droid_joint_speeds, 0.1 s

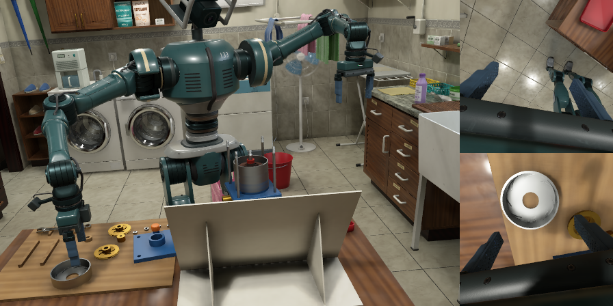R joints 69 64 -87 64 -91 71 -80, 478 -518 911, 0 1 -100, -98 18 0, 110. L joints -19 116 21 105 114 -84 23, 395 406 1168, 0 0 -100, 0 -100 0, 110. Torso joints 496. Base. Camera 1488 -484 1463, -88 35 -33, 39 92 -6

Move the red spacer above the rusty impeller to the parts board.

[0.31, 0.16, 0.09, 0.72, -0.15, 0.40, 0.53, 0.00, 0.00, 0.00, 0.00, 0.00, 0.00, 0.00, 0.00, 0.00, 0.000, 0.000, 0.000, 0.00]
